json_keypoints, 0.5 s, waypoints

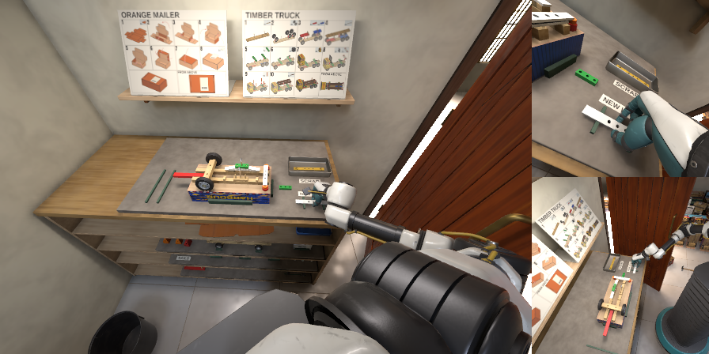R 361 -478 40, 12 7 -99, 81 -58 5, 6, tips 15 31 124, 16 59 126, 7 44 66, -10 41 58, -21 40 53. Base. Head -33 46. Camera 58 -49 689, 59 -37 -72, -54 -84 0
{"arm": {"points": [346.9, -487.1, 159.3, 350.2, -470.8, 39.7, 371.1, -485.9, 41.0], "thumb": [15.2, 30.8, 124.3], "index": [15.6, 59.5, 125.6], "middle": [6.8, 43.7, 66.1], "ring": [-9.5, 40.8, 58.4], "little": [-21.4, 40.1, 53.0]}, "base": [0.0, 0.0, 0.000], "head": [-0.567, 0.800]}

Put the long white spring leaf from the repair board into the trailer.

{"arm": {"points": [384.5, -446.5, 221.5, 390.1, -432.0, 102.1, 406.3, -443.6, 103.1], "thumb": [16.0, 38.5, 122.5], "index": [16.3, 53.1, 124.0], "middle": [6.8, 44.8, 64.4], "ring": [-10.5, 41.7, 57.6], "little": [-21.2, 40.2, 52.8]}, "base": [0.0, 0.2, 0.000]}
